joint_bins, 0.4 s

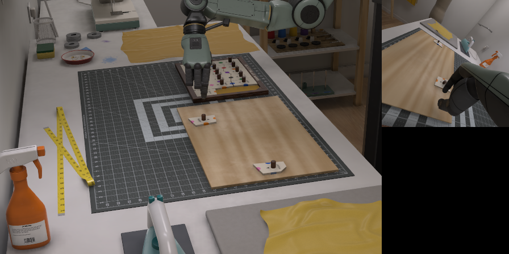R joints 38 30 74 37 -98 -77, 603 -254 75, -1 -1 -100, 69 72 -1, 9, tips 20 36 148, 21 75 150, 7 52 89, -14 49 79. Torso joints 779. Base. Camera 1790 1010 795, -60 -67 -44, -73 68 -5

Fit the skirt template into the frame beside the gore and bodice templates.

106 158 72 128 125 80 26 128 124 129 128 133 129 128 128 130 128 128 130 128 128 128 128
